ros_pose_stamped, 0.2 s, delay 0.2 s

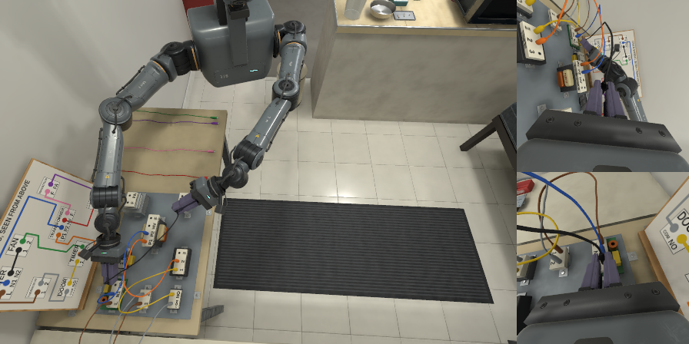R 782 -618 71, 78 -27 -57, -33 -95 0, 10. L 651 -328 223, 17 -95 -26, -42 -31 85, 10. Base. Camera 957 -140 986, -43 10 -90, 26 97 -1
right_pose: {position: {x: 0.7822, y: -0.6179, z: 0.0708}, orientation: {x: 0.873, y: -0.147, z: 0.460, w: 0.075}}
right_gripper: {position: 0.0103}
left_pose: {position: {x: 0.6509, y: -0.3279, z: 0.2226}, orientation: {x: 0.784, y: -0.125, z: 0.197, w: 0.575}}
left_gripper: {position: 0.0103}
base: {forward: 0.0000, left: 0.0000, turn_left: 0.000}

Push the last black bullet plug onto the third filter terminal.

right_pose: {position: {x: 0.7868, y: -0.6189, z: 0.0550}, orientation: {x: 0.872, y: -0.147, z: 0.461, w: 0.076}}
right_gripper: {position: 0.0004}
left_pose: {position: {x: 0.6508, y: -0.3279, z: 0.2226}, orientation: {x: 0.784, y: -0.125, z: 0.197, w: 0.575}}
left_gripper: {position: 0.0004}
